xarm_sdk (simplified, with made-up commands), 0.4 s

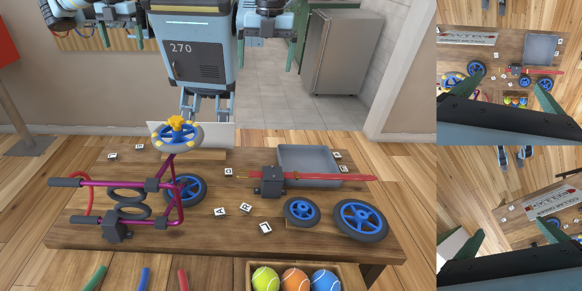R 413 -129 1166, 0 0 -100, 0 100 0, 110. L 509 332 1167, 0 0 -100, 0 100 0, 110. Base. Camera 1179 369 1407, -77 -19 -61, -23 97 -1
right.set_servo_cartesian([412.6, -128.5, 1165.6, 179.8, 0.2, -180.0])
right.set_gripper_position(850)
left.set_servo_cartesian([508.9, 331.6, 1166.6, -180.0, 0.2, -179.9])
left.set_gripper_position(850)
base.move(0.0, 0.0, 0.0)

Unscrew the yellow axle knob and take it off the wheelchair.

right.set_servo_cartesian([412.9, -128.4, 1165.6, 179.9, 0.2, -180.0])
left.set_servo_cartesian([509.1, 331.6, 1166.9, -180.0, 0.2, -179.9])
base.move(29.5, 15.6, 2.0)
